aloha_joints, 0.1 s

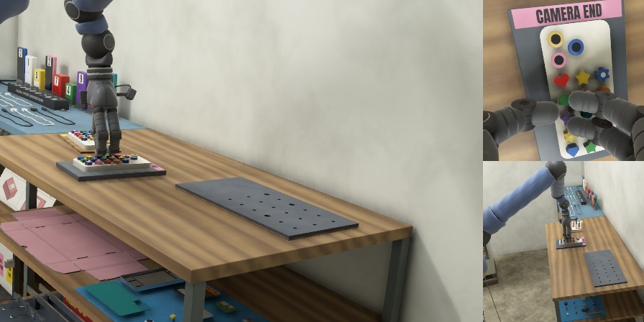R joints -45 137 21 104 -60 23 -57, 694 -522 36, -13 -10 -99, -97 -20 14, 8, tips 0 -16 158, 15 15 160, -15 15 159. Torso joints 613. Base. Camera -1001 -502 429, 95 -20 -22, -18 -98 9
[-0.786, 2.385, 0.361, 1.817, -1.039, 0.408, -0.988, 0.05, 0.000, -0.016, 0.158, 0.015, 0.015, 0.160, -0.015, 0.015, 0.159, 0.613, 0.000, 0.000, 0.000]

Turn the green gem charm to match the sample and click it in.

[-0.792, 2.385, 0.361, 1.816, -1.035, 0.404, -0.986, 0.05, 0.000, -0.017, 0.158, 0.015, 0.015, 0.160, -0.015, 0.015, 0.160, 0.613, 0.000, 0.000, 0.000]
